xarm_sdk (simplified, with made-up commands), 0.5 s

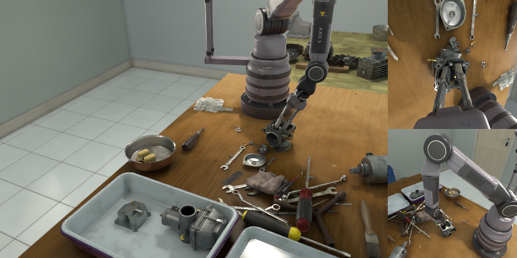R 294 66 94, -2 -40 -91, -5 -91 41, 10. Camera 1263 57 628, -83 -24 -50, -25 97 -5
arm.set_servo_cartesian([294.3, 65.8, 94.1, 156.1, 0.0, -2.9])
arm.set_gripper_position(91)

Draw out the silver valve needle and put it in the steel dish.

arm.set_servo_cartesian([294.5, 61.7, 96.1, 156.1, 0.0, -2.4])
arm.set_gripper_position(0)
